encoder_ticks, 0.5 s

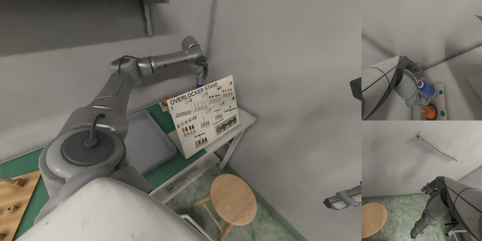R joints 133 59 -93 134 -68 102 -31, 349 -161 322, 0 0 -100, 54 -84 0, 104, tips 9 -10 133, 25 112 135, 7 113 135, -11 113 131. L joints 68 66 -58 82 70 -61 32, 797 422 191, 2 0 -100, -100 3 -2, 56, tips 13 -15 134, 26 -86 135, 7 -87 135, -11 -43 71. Torso joints 651. Base. Camera 120 53 553, 56 45 -70, 62 -78 0
3563,2722,992,3573,1270,3204,1696,104,9,-10,133,25,112,135,7,113,135,-11,113,131,2824,2799,1390,2977,2839,1356,2410,56,13,-15,134,26,-86,135,7,-87,135,-11,-43,71,651,0,0,2048

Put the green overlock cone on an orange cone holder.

3562,2721,991,3572,1268,3204,1696,104,9,-10,133,25,112,135,7,113,135,-11,113,131,2785,2899,1430,3246,2842,1311,2518,56,13,-14,134,26,-87,135,7,-87,135,-11,-43,71,651,0,0,2048
